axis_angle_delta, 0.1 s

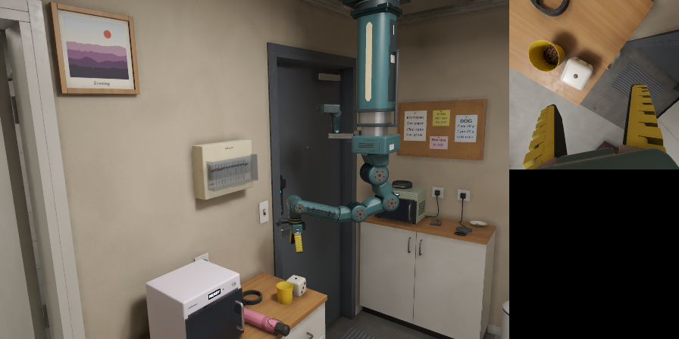R 292 242 216, 0 -1 -100, 77 -64 0, 92. Base. Camera -684 1614 902, 66 -73 -16, -75 -66 -4

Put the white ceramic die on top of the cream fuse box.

position: -0.5 0.9 -1.0; rotation: 0.04 0.03 1.00 9.5
base: 0.0 0.0 0.0
